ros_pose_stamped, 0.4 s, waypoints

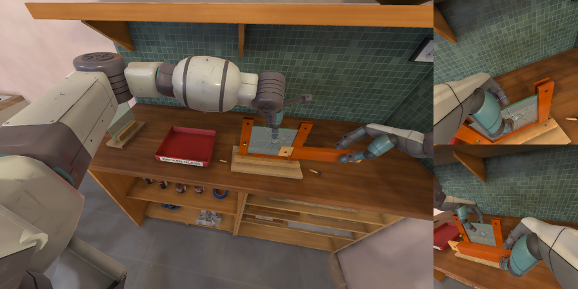R 589 -216 232, -14 55 -82, 97 24 0, 13, tips 21 42 153, 29 75 154, 6 75 154. L 676 5 204, 6 -25 -97, -97 -24 0, 36, tips 22 -30 153, 30 -87 155, 6 -86 154. Base. Head 22 43. Camera 113 31 606, 67 27 -69, 37 -93 0
right_pose: {position: {x: 0.5893, y: -0.2159, z: 0.2320}, orientation: {x: -0.587, y: -0.753, z: -0.184, w: 0.234}}
right_gripper: {position: 0.0130}
right_thumb: {thumb_x: 0.0214, thumb_y: 0.0416, thumb_z: 0.1527}
right_index: {index_x: 0.0290, index_y: 0.0747, index_z: 0.1542}
right_middle: {middle_x: 0.0056, middle_y: 0.0752, middle_z: 0.1540}
left_pose: {position: {x: 0.6756, y: 0.0045, z: 0.2039}, orientation: {x: 0.781, y: -0.611, z: 0.104, w: 0.081}}
left_gripper: {position: 0.0359}
left_thumb: {thumb_x: 0.0218, thumb_y: -0.0300, thumb_z: 0.1529}
left_index: {index_x: 0.0301, index_y: -0.0865, index_z: 0.1546}
left_middle: {middle_x: 0.0062, middle_y: -0.0861, middle_z: 0.1545}
base: {forward: 0.0000, left: 0.0000, turn_left: 0.000}
head: {pan: 0.381, tilt: 0.756}

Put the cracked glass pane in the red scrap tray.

right_pose: {position: {x: 0.5890, y: -0.2160, z: 0.2323}, orientation: {x: -0.587, y: -0.753, z: -0.184, w: 0.234}}
right_gripper: {position: 0.0000}
right_thumb: {thumb_x: 0.0274, thumb_y: 0.0890, thumb_z: 0.1282}
right_index: {index_x: 0.0288, index_y: 0.0434, index_z: 0.1393}
right_middle: {middle_x: 0.0065, middle_y: 0.0590, middle_z: 0.1459}
left_pose: {position: {x: 0.6752, y: 0.0043, z: 0.2014}, orientation: {x: 0.781, y: -0.611, z: 0.102, w: 0.085}}
left_thumb: {thumb_x: 0.0219, thumb_y: -0.0293, thumb_z: 0.1531}
left_index: {index_x: 0.0301, index_y: -0.0862, index_z: 0.1545}
left_middle: {middle_x: 0.0062, middle_y: -0.0862, middle_z: 0.1544}
base: {forward: 0.0000, left: 0.0002, turn_left: 0.000}
